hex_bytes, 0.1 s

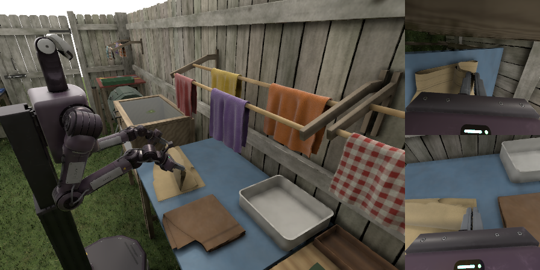R -114 648 928, 67 65 36, 47 0 -88, 2. L -273 729 1359, 68 64 36, 56 -77 31, 7. Base. Camera 811, 0 44 90, 100 1 0

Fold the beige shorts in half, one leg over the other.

8A58018277FA8127F7FFF7FE8357F9800800800F19800800800
